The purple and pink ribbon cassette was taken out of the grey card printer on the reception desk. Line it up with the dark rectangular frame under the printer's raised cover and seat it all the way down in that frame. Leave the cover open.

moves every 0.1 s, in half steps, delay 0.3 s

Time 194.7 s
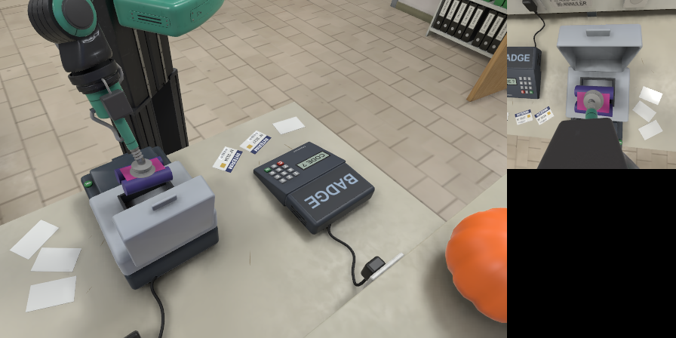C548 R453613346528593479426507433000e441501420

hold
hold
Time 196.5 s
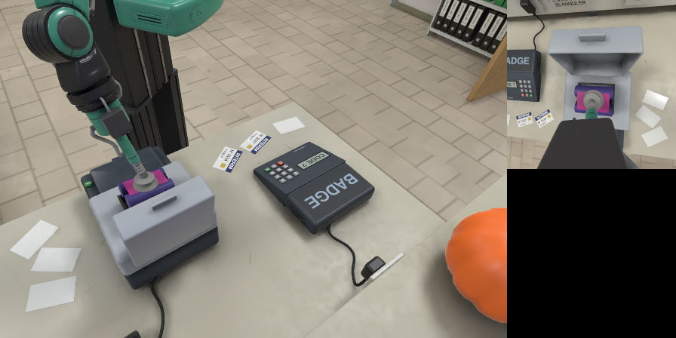C548 R455617343529594481426510433000e441504416

R504508503
R502508500509500498500
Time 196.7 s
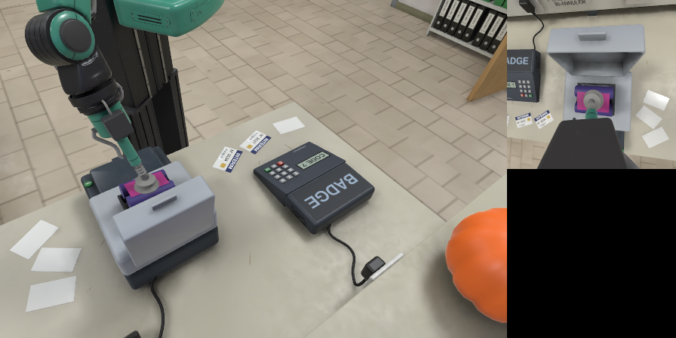C548 R455618343530594481426510433000e441505416

R501512494519500497500
R502518490523500496500
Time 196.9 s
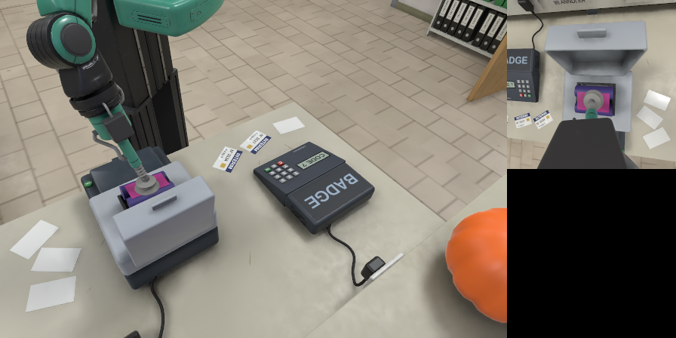C548 R455619343530594481426510433000e441505416

R502520490519500495500
R501522494513500496500
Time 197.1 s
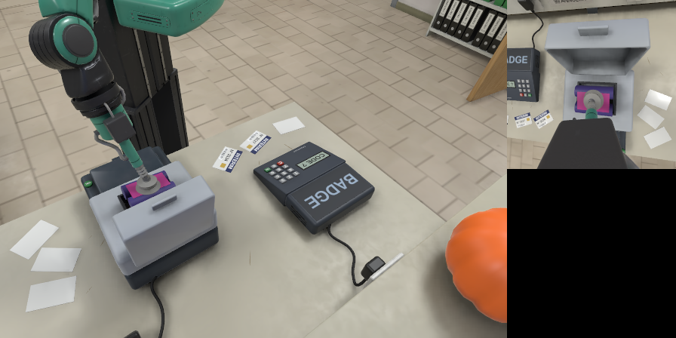C548 R455620344529594485426512434000e441508414

R503522494507500497500
R503518494
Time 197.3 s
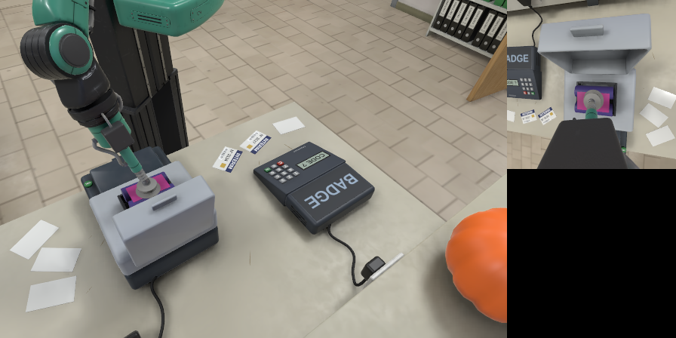C548 R455621343530595493426518435000e441512411

R503516494
hold
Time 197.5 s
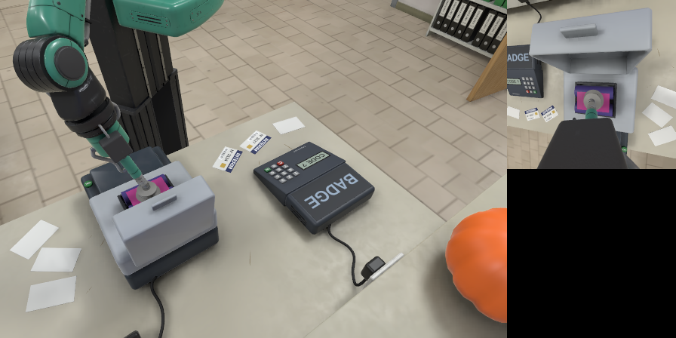C548 R455623342530595497426521436000e441514409

hold
hold
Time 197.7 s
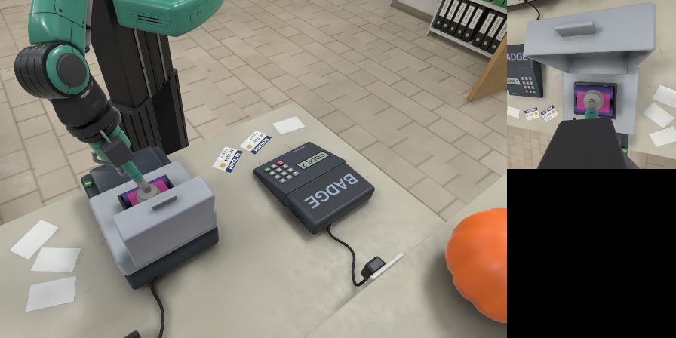C548 R455624342529596497426521436000e441515409

R503512496
R503518496
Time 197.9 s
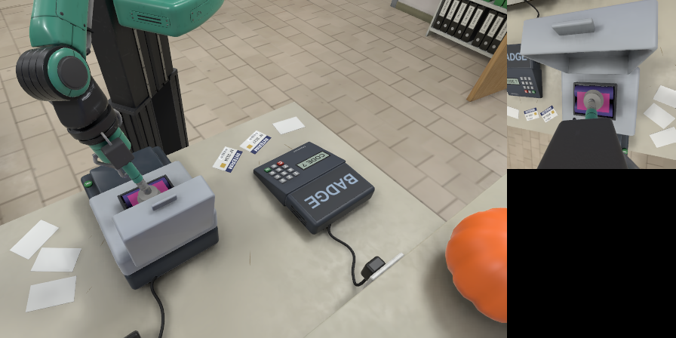C548 R455625342530595497426521436000e441516408

R505522497
R505520497
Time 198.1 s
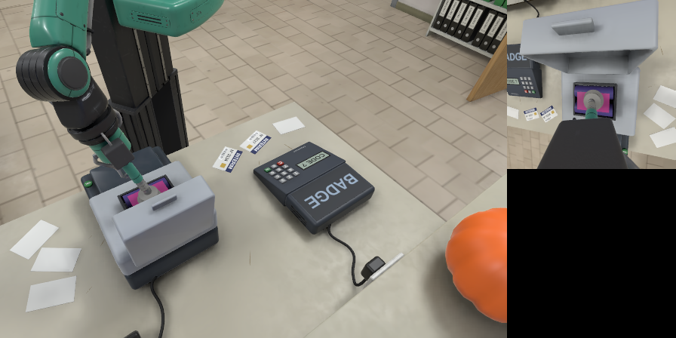C548 R455625342530595497426521436000e441516408

R505522497
R505524497
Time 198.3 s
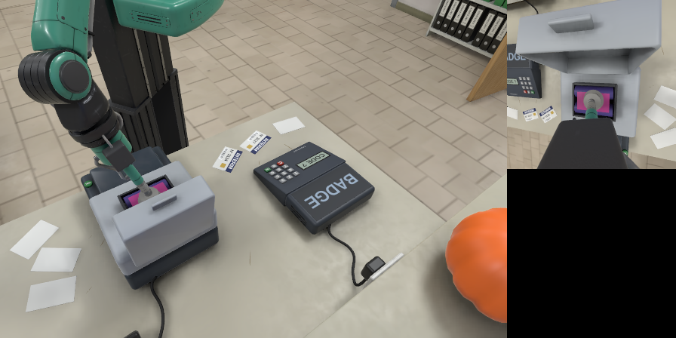C548 R455626342530595497426521436000e441516408

hold
hold
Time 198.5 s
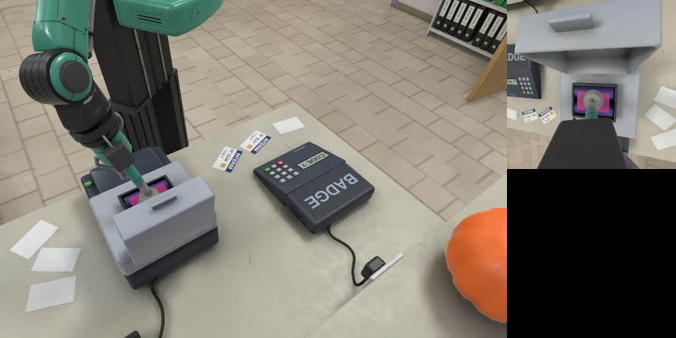C548 R455626342530595496426521436000e441517408

hold
R503516496502500500530
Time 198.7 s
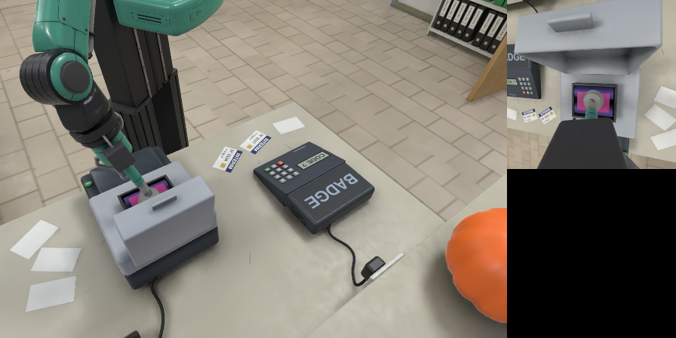C548 R456627342530595496426520436000e441517408

R503510496
R503506496
R501502496
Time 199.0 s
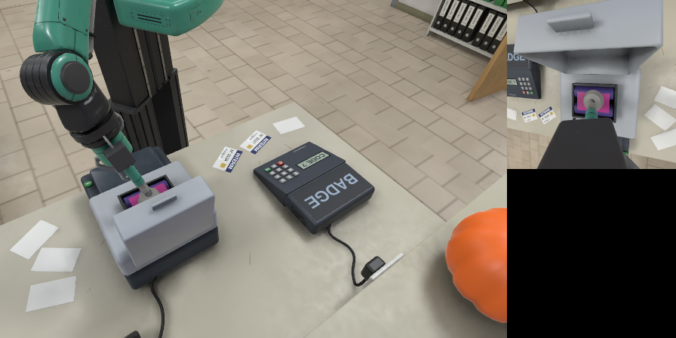C548 R456627342530595496426520436000e441517408

R500494500
R497490506
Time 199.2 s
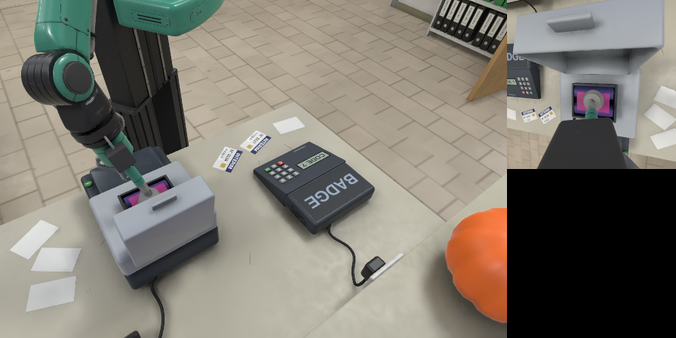C548 R456627342529596497426520436040e441517408

R495484505
R495480507
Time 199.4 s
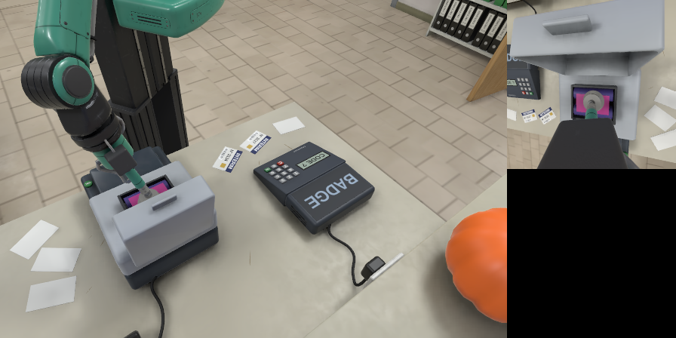C548 R456627341529596497426521436040e441516408

R491470506496500499500
R489460506492500501500
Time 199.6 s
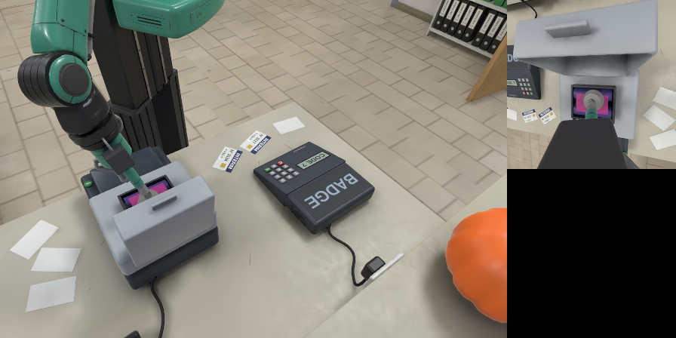C548 R455626341529596497426521436040e441515409

R486442510486500499500
R486430520484500499500
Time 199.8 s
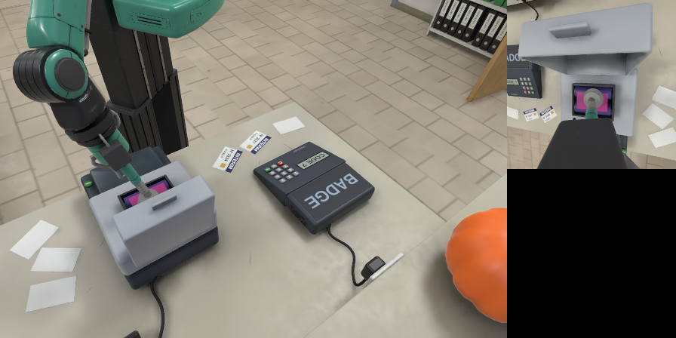C548 R454623342530595496426521436040e440513410

R487424528482500499500
R488426530482500501500
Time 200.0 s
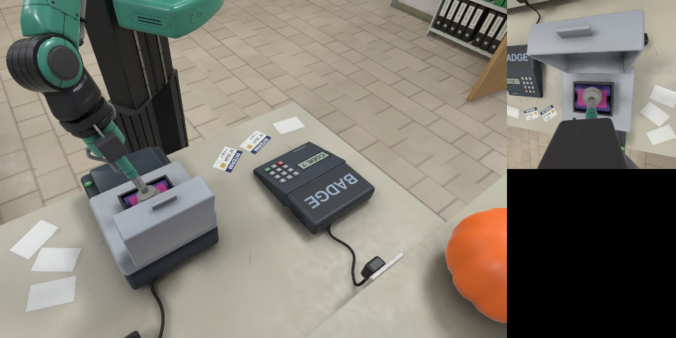C548 R453619342529595493426518435040e440508414

R493440529486500501500
R497454526490500500500
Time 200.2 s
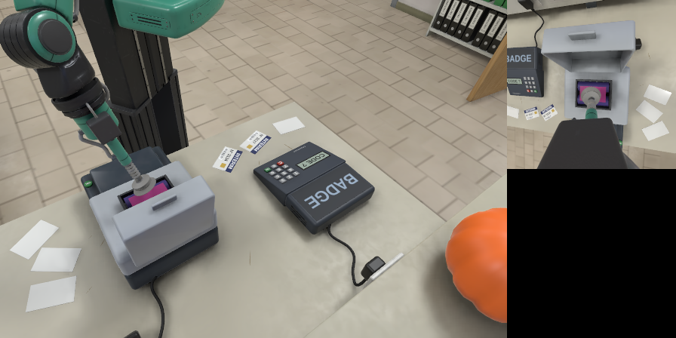C548 R451611344530595487426515434040e439500420

R499470518494500499500
R498482510496500499500
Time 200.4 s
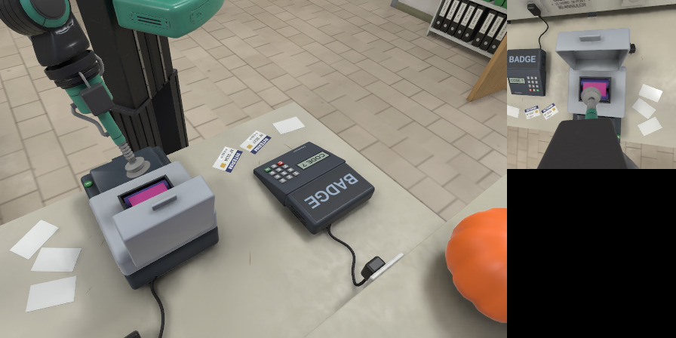C548 R450604347530593480426510434040e439494427

hold
hold
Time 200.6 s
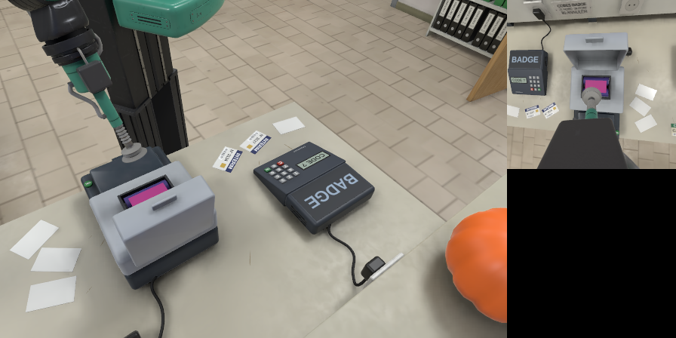C548 R450599350530593477426508433040e440491431

R502500500
hold
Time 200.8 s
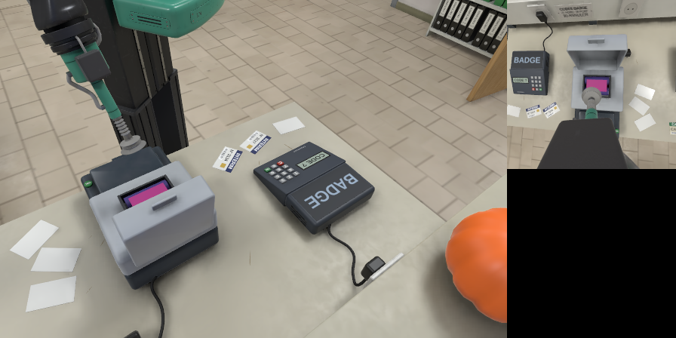C548 R449598351530592476426507433040e439490432

hold
hold
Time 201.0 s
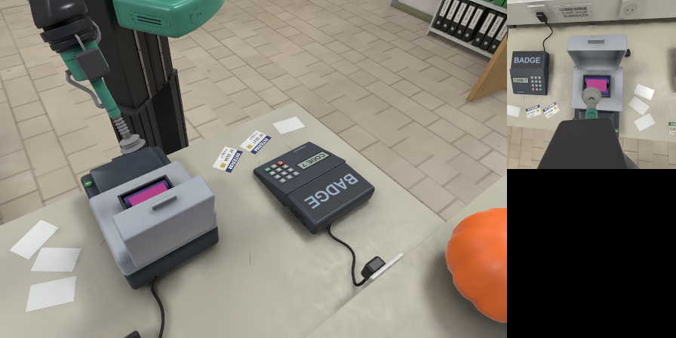C548 R449598351530592476426507433040e439490432

R501498504
R501496506
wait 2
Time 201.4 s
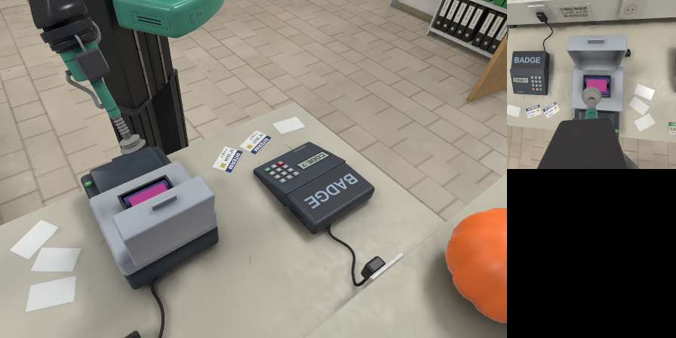C548 R449598351530592476426507433040e439490432

hold
hold
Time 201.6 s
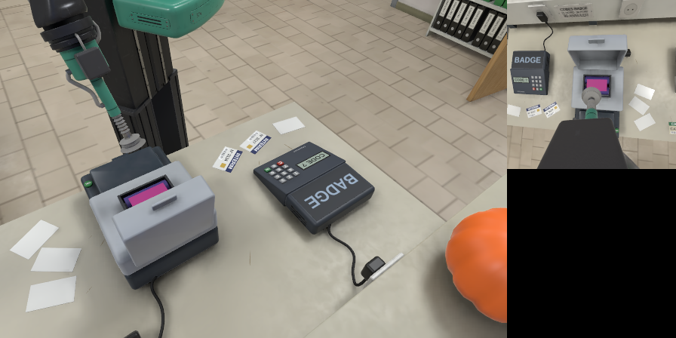C548 R449598351530592476426507433040e440490432

R502500500
hold
